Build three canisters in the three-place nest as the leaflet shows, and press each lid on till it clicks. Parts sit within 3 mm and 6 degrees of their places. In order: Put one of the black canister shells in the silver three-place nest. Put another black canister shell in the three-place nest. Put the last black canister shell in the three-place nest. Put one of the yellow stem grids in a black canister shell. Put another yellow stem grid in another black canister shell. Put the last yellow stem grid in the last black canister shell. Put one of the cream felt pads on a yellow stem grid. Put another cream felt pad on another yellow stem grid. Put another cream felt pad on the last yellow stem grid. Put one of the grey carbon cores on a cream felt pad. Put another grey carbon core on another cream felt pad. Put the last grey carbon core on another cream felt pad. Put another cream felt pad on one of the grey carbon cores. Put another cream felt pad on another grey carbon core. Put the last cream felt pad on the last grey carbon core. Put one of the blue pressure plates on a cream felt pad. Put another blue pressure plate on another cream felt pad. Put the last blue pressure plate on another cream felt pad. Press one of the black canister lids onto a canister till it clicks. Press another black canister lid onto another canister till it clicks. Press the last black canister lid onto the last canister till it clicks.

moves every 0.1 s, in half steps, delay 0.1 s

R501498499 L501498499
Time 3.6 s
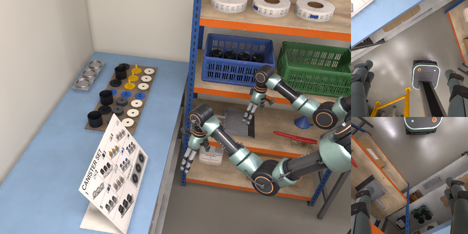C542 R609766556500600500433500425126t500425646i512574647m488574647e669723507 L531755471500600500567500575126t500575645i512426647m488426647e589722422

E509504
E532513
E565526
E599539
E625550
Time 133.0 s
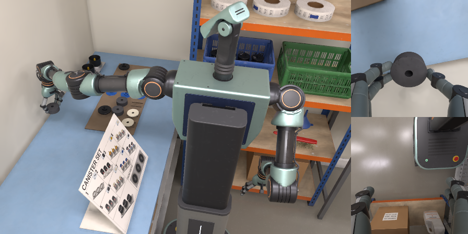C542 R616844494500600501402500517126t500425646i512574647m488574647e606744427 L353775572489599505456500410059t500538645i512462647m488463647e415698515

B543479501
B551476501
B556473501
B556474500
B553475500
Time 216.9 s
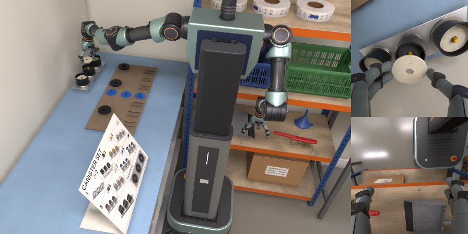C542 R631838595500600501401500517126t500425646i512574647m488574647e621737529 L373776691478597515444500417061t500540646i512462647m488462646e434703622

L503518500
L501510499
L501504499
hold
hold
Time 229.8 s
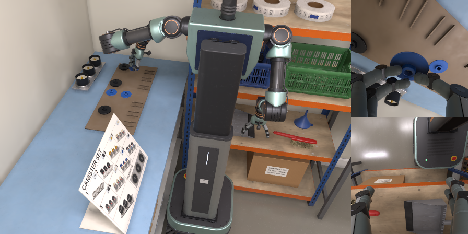C542 R631838595500600501401500517126t500425646i512574647m488574647e621737528 L446778672466594498536511407012t500516630i512480630m488494630e430701605

L446438577501524501500
L441438574501526501500
L439440570501526501500
L435438568501526501500
L431442561501526501500
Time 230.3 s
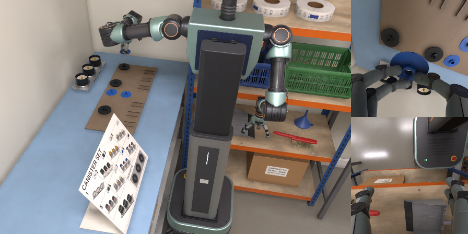C542 R631838595500600501401500517126t500425646i512574647m488574647e621737528 L429760694467594507512511401012t500516630i512480630m488494630e429694613

L425442558501526501500
L423442555501526501500
L420444552500526503500
L414444547500526503500
L412444541500526503500t500498499m500501500
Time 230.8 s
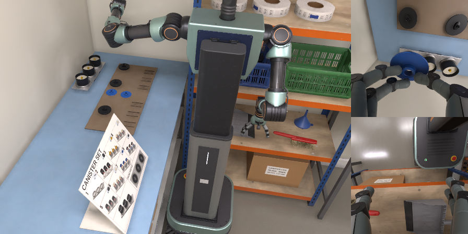C542 R631838595500600501401500517126t500425646i512574647m488574647e621737528 L408746709469594514488511401012t500516630i512480630m488494630e432698621

L410446537503524503500i500503499
L412452530503522503500
L419458523501520504500
L428464517501518504500
L438472510500514503500
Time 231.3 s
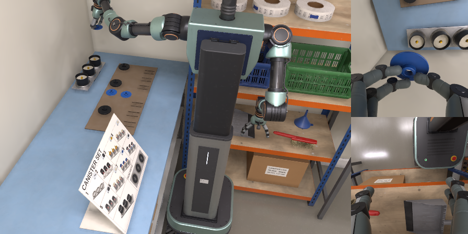C542 R631838595500600501401500517126t500425646i512574647m488574647e621737528 L385734718473594521468512406011t500516629i512480630m488495630e439697637

L448480506500510503500
L467488504500508503500
L486492500
hold
hold
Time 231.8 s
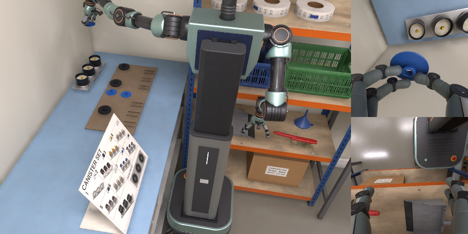C542 R631838596500600500401500517126t500425646i512574647m488574647e621737528 L376731719474594523461511409011t500516629i512480630m488495630e444686648

hold
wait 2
L504496496
hold
L503494494
hold
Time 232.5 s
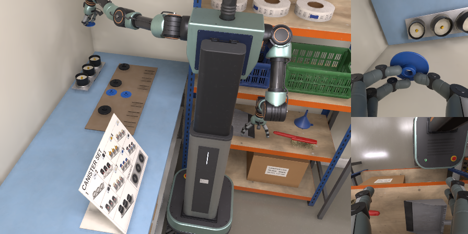C542 R631838596500600500401500517126t500425646i512574647m488574647e621737528 L376731719473594523461511408011t500516629i512480630m488495630e444687647

hold
R501500499 L503498497
R501506499 L503504497
R501514499e500516500 L503512497e500516500
R501524499e499528499 L503522497e500528500
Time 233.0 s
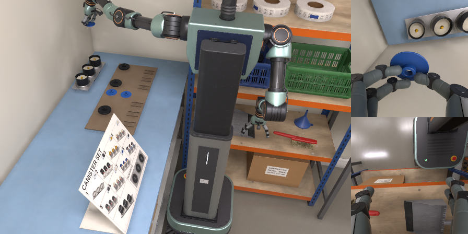C542 R631838596500600500401500517126t500425646i512574647m488574647e621738529 L376731719473594523461511408011t500516629i512480630m488495630e444688647

R501536499e499538499 L501532499e500538500
R501544499e499542501 L500542497e500542500
R501554499e499546504 L501552496e499548499
R501550499e500546503 L503548497e499546499
R500544497e499542501 L501540499e500544500
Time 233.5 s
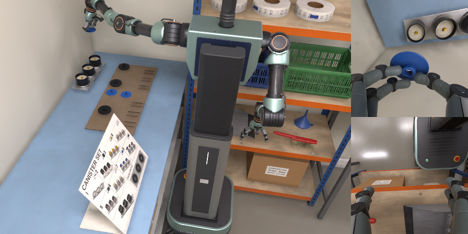C542 R631847596500600501401500517126t500425646i512574647m488574647e621748529 L376740719473594523461511408011t500516629i512480630m488495630e444698647

R500542497e499542499 L503538497e500542500
R500544497e500544500 L503540497e500544500
R501542499e500544500 L503540497e500544500
R501544499e500544500 L503542497e500544500
R501538499e500540500 L503536497e500542500
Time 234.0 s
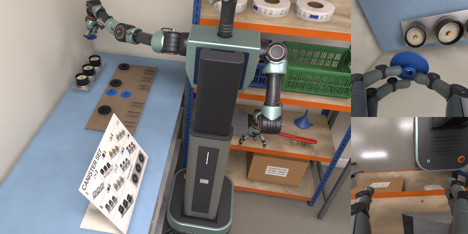C542 R631860596500600501401500517126t500425646i512574647m488574647e621759529 L376752719473594523461511408011t500516629i512480630m488495630e444709647

R501540499e500540500 L501536496e500540500
R501540499e500540500 L500536497e500540500
R501540499e500542500 L500538497e500542500
R501540499e499542499 L503538497e500542500
R500542497e500542500 L503538497e500542500
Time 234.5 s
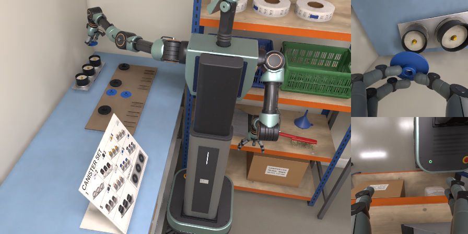C542 R631872596500600501401500517126t500425646i512574647m488574647e621771529 L376765719473594523461511408011t500516629i512480630m488495630e444721647

R500542497e500542500 L503538497e500542500
R501538499e500540500 L501536499e500540500
R501540499e500540500 L501536499e500542500
R501542499e500542500 L503538497e500542500
R501538499e499542499 L503536497e500542500
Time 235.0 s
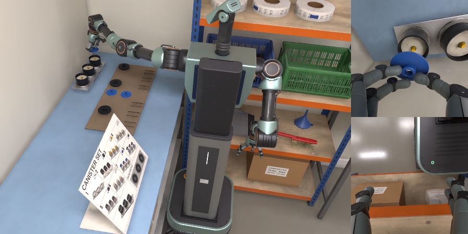C542 R631882596500600500401500517126t500425646i512574647m488574647e621782529 L376775719473594523461511408011t500516629i512480630m488495630e444732647

R501530499e500540494 L500528497e499538501
R501518499e500526494 L500516497e500526500
hold
hold
L503498497
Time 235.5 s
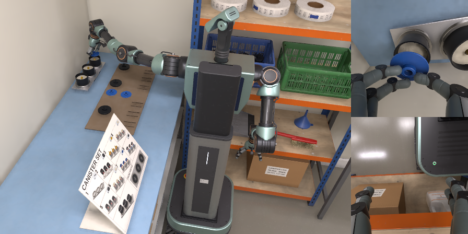C542 R631890595500600500401500517126t500425646i512574647m488574647e621789528 L376782719473594523461511408011t500516629i512480630m488495630e444739647

R500502500
hold
hold
L500508497
L499518496
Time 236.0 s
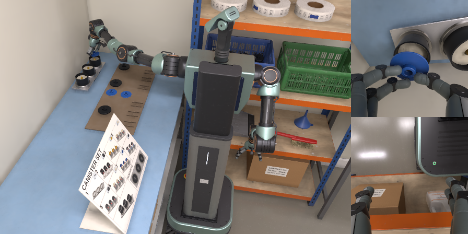C542 R631890596500600500401500517126t500425646i512574647m488574647e621789529 L376783719474594523461511408011t500516629i512480630m488495630e444739647

L500526497
L500528497
L503522497
L503512497i500502500
Lt500499500i500501500
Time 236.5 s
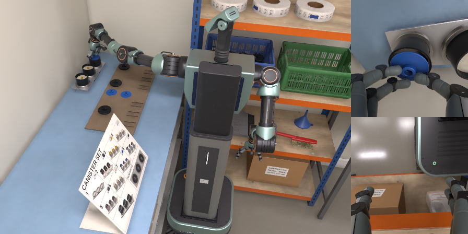C542 R631890596500600500401500517126t500425646i512574647m488574647e621789529 L375789719474594523461511408011t500516629i512480630m488495630e444741647

Lt500501500i500499500m500499500
Lt500503500i500498500m500497500
Lt500504500i500497500m500496500
Lt500505500i500496500m500495500
Lt500505500i500495500m500486501
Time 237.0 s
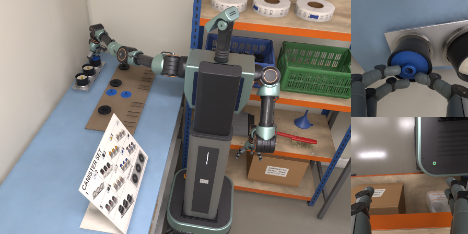C542 R631890596500600500401500517126t500425646i512574647m488574647e621789529 L376790719474594523461511408015t500517630i512478631m488494630e444742647

Li500498500m500487501
Li500502500
Li500504500m500495500
hold
hold
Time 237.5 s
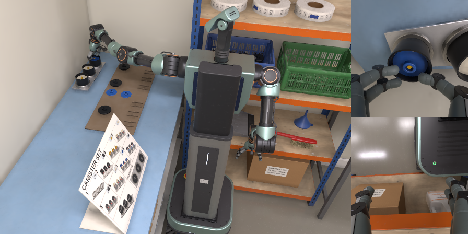C542 R631890596500600500401500517126t500425646i512574647m488574647e621789529 L376790719474594523461511408028t500523630i512476631m488479631e444742647

hold
R501498499
R501488499e500490500 L501488499e500490500
R501472499e500472500 L501470499e500474500
R501458499e500460500 L503454497e499460499
R501452499e499454499 L501448496e499456499
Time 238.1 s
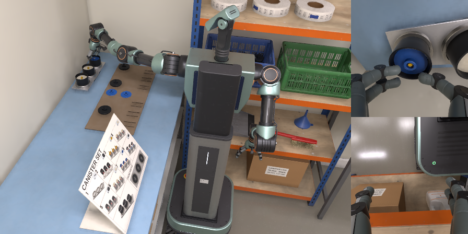C542 R631888596500600500401500517126t500425646i512574647m488574647e621787528 L375789719473594523461511408028t500523630i512478631m488478631e444739647

R500452497e499456499 L501450496e500456500
R500462497e499460501 L503460497e500460500
R501480499e499474504 L501476499e500474500
Re499490504
hold
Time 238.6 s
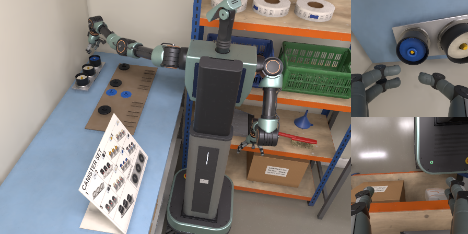C542 R631877595500600500401500517126t500425646i512574647m488574647e621777528 L375777719473594523461511408028t500523630i512478631m488478631e444729646

hold
L503496497
Lt500501500i500499500m500498500
L511498492500498500500t500502500
L524502488499494499500
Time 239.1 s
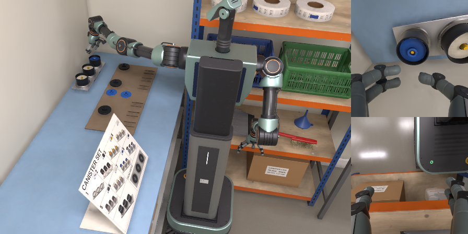C542 R631877595500600500401500517126t500425646i512574647m488574647e621776529 L376777719474594523461511408028t500523630i512478631m488478631e444729647

L544508480497492497500t500501500i500499500
L564510474497490494500
L580514467496486493500
L594518462494484491500
L603520459495482489500
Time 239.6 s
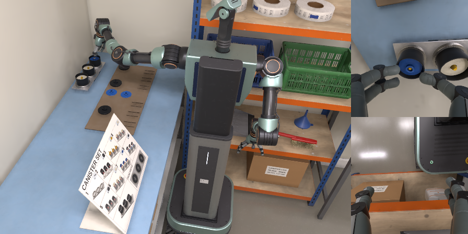C542 R631877595500600500401500517126t500425646i512574647m488574647e621776529 L388780714474595518470510405031t500525630i512477631m488476631e438738633

L607522458495482489500
L605520459495482489500
L605522459495480489500
L603522459495480489500
L603520459496482487500
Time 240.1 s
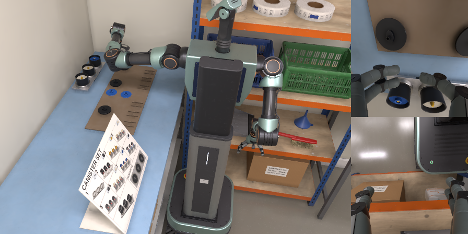C542 R631877595500600501401500517126t500425646i512574647m488574647e621776529 L413786705479597511484507402031t500525630i512477631m488476631e430732619

L595518463497482489500
L585516467496484490500
L567512474497488491500
L551508481499490493500
L530502488
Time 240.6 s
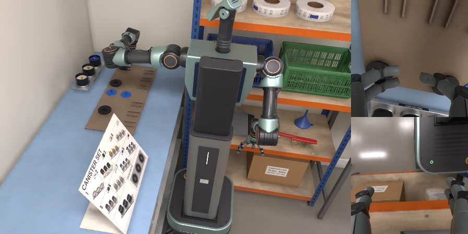C542 R631877595500600501401500517126t500425646i512574647m488574647e621776529 L439792695486599504501504400031t500525630i512477631m488476631e428726616

L514500495500498497500
hold
hold
hold
hold
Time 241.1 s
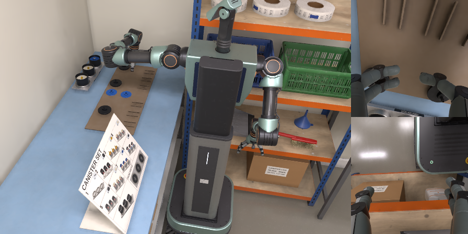C542 R631877595500600501401500517126t500425646i512574647m488574647e621776529 L443793694488599504504504400031t500525630i512477631m488476631e428726616

hold
hold
L503498500
hold
L501498499
hold
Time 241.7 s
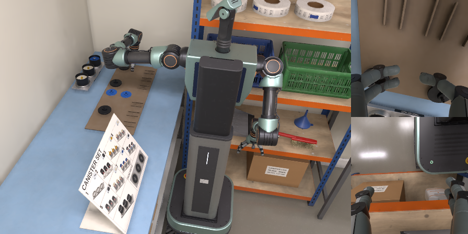C542 R631877595500600501401500517126t500425646i512574647m488574647e621776529 L443793694488599504504504400031t500525630i512477631m488476631e428727616

B498500500
B490500500
B477499500
B463498500
B451497500
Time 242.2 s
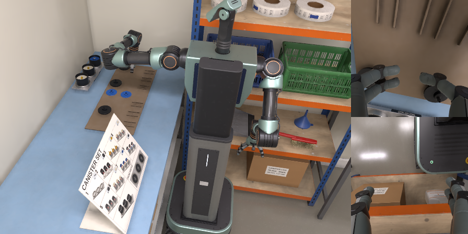C542 R630877590500600500401500517126t500425646i512574647m488574647e620776524 L442794689488599503504504400031t500525630i512477631m488476631e428727611

B443497499
B437497499
B438497500
B442498500
B451498500
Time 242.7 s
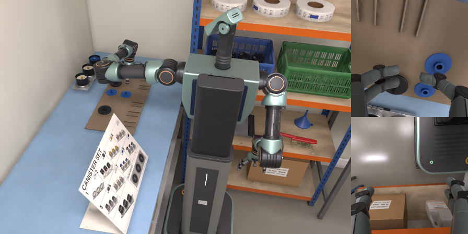C542 R626877558500600501401500517126t500425646i512574647m488574647e617776494 L438793657488599504504504400031t500525630i512477631m488476631e424727582

B460498500
B473498500
B489500500
hold
hold
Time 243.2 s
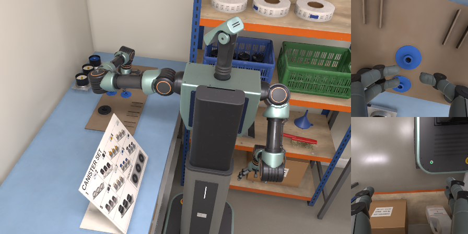C542 R625877543500600501401500517126t500425646i512574647m488574647e615776476 L436792641488599504504505400031t500525630i512477631m488476631e422727564

hold
hold
hold
hold
hold
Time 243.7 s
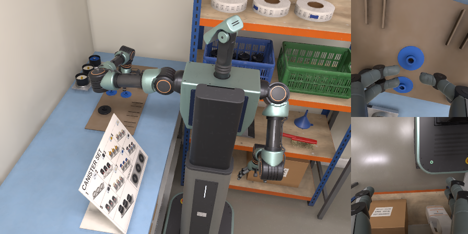C542 R625877544500600501401500517126t500425646i512574647m488574647e615776477 L436793642488599504504504400031t500525630i512477631m488476631e422727564

hold
L501508499
L501516496
L501516496
L500512497
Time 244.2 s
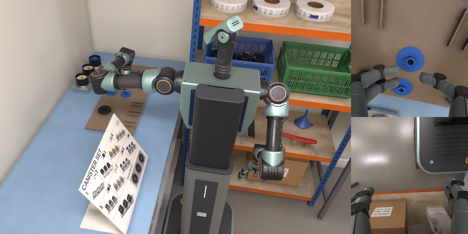C542 R625877544500600501401500517126t500425646i512574647m488574647e615776477 L436795642488599504504504400031t500525630i512477631m488476631e422729564

hold
hold
hold
L501512499
L501526499
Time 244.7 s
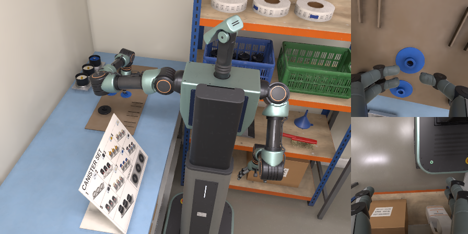C542 R625877544500600501401500517126t500425646i512574647m488574647e615776477 L436797642488599504504504400031t500525630i512477631m488476631e423731564

L501534499
L501536499
L501530499
L503518500
L501508499
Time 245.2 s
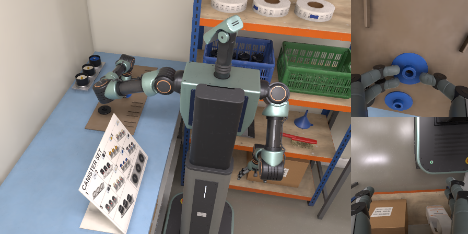C542 R624877544500600501401500517126t500425646i512574647m488574647e615776477 L436806642488599504504504400031t500525630i512477631m488476631e426742563

hold
hold
Lt500496500i500504500m500504500
Lt500495500i500505500m500505500
Lm500505500
Lt500497500i500505500m500505500
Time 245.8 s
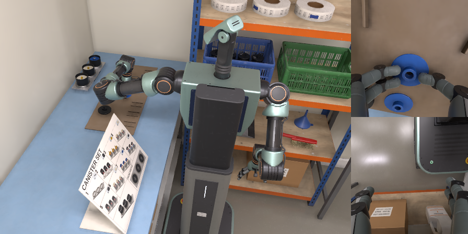C542 R625877544500600501401500517126t500425646i512574647m488574647e615776477 L436806642488599504504504400026t500522629i512479630m488479631e426743563

Li500501501m500505500
Lt500498500i500499500m500505500
Lt500502500m500505500
Lm500505500
Lm500505500
